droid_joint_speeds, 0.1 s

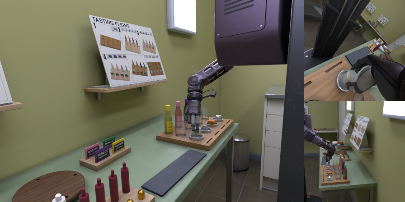R joints 74 39 -114 93 119 -53 -96, 369 -98 918, 0 -1 -100, -66 75 0, 30, tips 13 17 104, 20 59 106, 5 60 105, -8 36 47, -18 35 43. Torso joints 814. Base. Camera -220 428 1178, 86 -47 -18, -48 -87 -4

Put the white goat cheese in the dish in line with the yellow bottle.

[-0.11, -0.04, 0.02, -0.13, -0.01, 0.01, -0.09, 0.82, 0.000, 0.000, 0.000, 0.000, 0.000, 0.000, 0.000, 0.000, 0.000, 0.000, 0.000, 0.000, 0.000, 0.000, 0.000, 0.000, 0.000, 0.000, 0.00]
